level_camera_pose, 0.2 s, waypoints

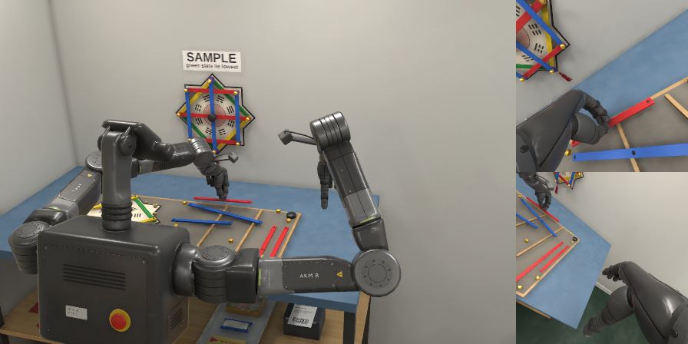R 156 576 1206, 0 100 0, 28 0 96, 96, tips 15 -12 123, 21 106 124, 4 106 125, -13 107 122, -28 104 102. L -142 800 1675, 7 100 -4, -24 -2 -97, 0, tips 15 -40 123, 23 -51 124, 6 -56 125, -10 -42 58, -22 -41 52. Base. Camera 853, -1 39 92, 100 3 0
R539644551500600500528500596096t500500500i500500500m500500500r500500500l500500500 L465700669507600496476498403000t500500500i500500500m500500500r500500500l500500500 B500500500

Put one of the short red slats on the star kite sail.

L465699669t501496499m500503498r500499498l500500499
